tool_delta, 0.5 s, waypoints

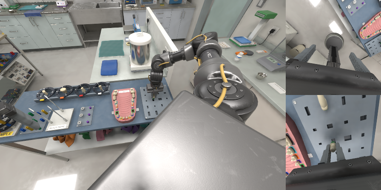R 82 649 502, 0 100 0, 99 0 15, 17. L -310 253 63, 0 100 0, 69 0 73, 110. Base. Head -47 52. Camera 716, 0 78 62, 100 0 0

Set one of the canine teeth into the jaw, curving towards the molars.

R472407461500500500483 L500500500 B500500500
